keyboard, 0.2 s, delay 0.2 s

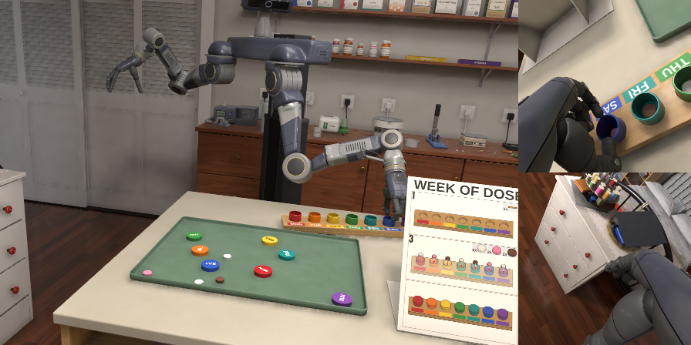R -523 189 1760, 0 100 0, -94 0 -35, 96, tips 15 -12 123, 21 106 124, 4 106 125, -13 107 122, -28 104 102. L 421 452 1197, 0 100 0, -7 0 100, 16, tips 17 -25 106, 17 -69 108, 6 -44 72, -10 -41 63, -21 -40 57. Base. Camera 1290, 2 27 96, 100 -7 0

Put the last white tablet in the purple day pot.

L> a31 r9 s17
